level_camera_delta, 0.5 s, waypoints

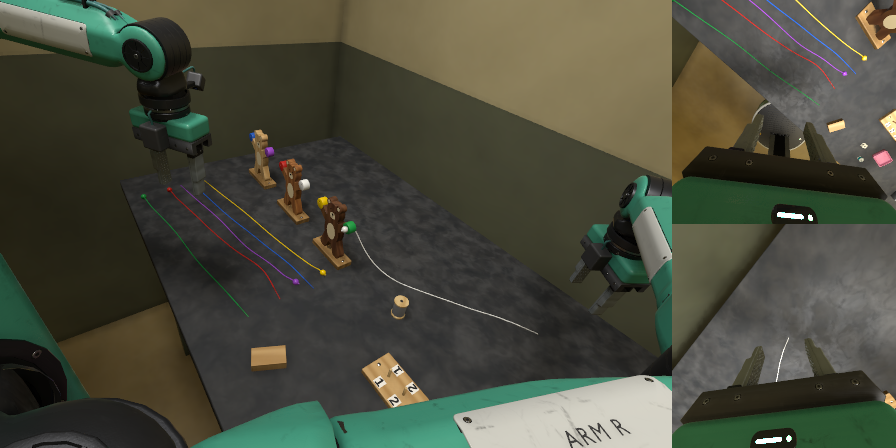R 508 458 448, 7 99 8, 1 8 -100, 60. L -230 346 533, 1 100 0, 93 -1 -37, 60. Camera 596, 6 61 79, 100 -10 0

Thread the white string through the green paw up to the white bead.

done
